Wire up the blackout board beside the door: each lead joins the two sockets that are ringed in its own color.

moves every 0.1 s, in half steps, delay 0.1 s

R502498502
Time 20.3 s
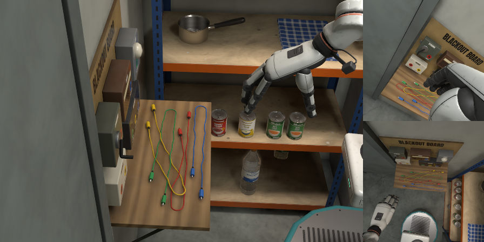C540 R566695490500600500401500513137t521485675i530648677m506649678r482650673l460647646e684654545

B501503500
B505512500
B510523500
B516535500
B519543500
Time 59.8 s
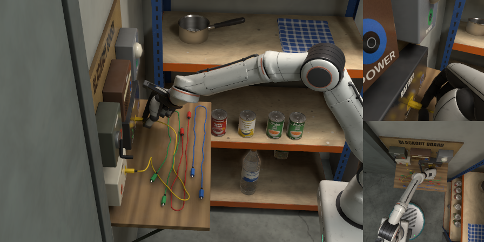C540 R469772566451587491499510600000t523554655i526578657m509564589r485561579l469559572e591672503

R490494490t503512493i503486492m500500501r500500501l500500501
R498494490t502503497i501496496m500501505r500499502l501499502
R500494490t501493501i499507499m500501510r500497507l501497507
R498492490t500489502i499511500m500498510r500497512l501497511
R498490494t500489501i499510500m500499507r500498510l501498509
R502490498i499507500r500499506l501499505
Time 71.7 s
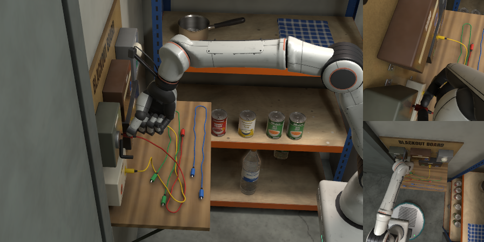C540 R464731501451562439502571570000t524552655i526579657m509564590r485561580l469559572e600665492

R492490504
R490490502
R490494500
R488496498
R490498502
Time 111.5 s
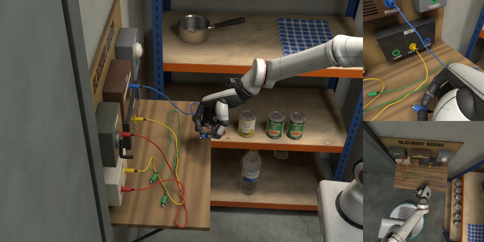C540 R520765546470580449442527577000t525551654i526579656m509564589r485561580l469560573e628656495

R474490565496526492500
R466494563498526492500
R458498557500526494500
R454502553502524494500
R450506551502524494500
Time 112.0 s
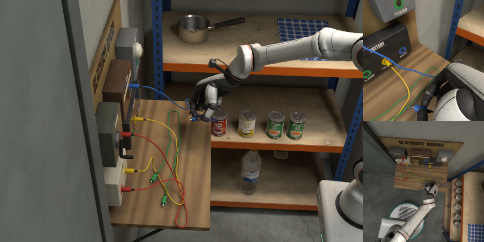C540 R511764562464581453462533586000t525551654i526579656m509564589r485561580l469560573e619659503

R447508546504522496500
R445510542504522496500
R445510536506522496500
R441512534506524498500t500506498i500494498
R441512532506522498500
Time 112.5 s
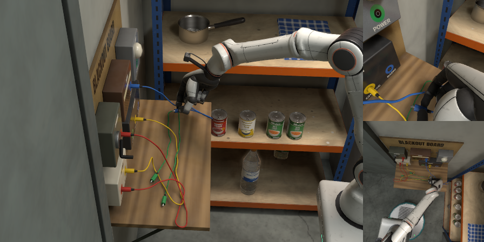C540 R495767576459584464485533593000t525551654i526579656m509564589r485561580l469560573e606666510

R439514530506522498500
R437514526508524498500
R441512520508524500500
R448508512508522500500
R460504507506518500500
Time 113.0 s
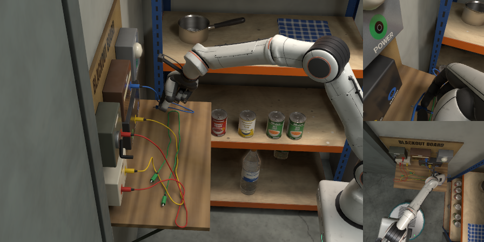C540 R478771584454586478506528596000t525551655i526579657m509564589r485561580l469560573e593675513

R472500501506514500500
R488498500
hold
hold
hold
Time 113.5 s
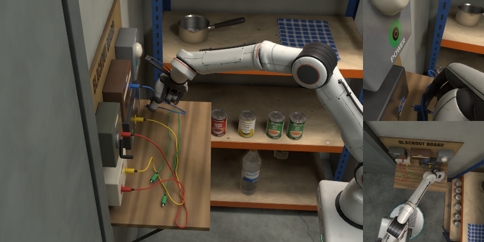C540 R474771585453587483512525596000t525551655i526579657m509564589r485561580l469560573e590677513

hold
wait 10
R494498498500504500500
R486500498500508500500
R482500497
R484500500
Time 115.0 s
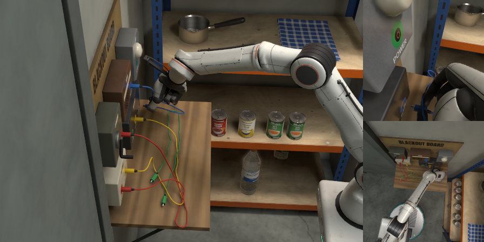C540 R472772584453587484515526595000t525551655i526579657m509564589r485561580l469560573e587679513

R488498500
R490498500
R492498500
R494496500
hold
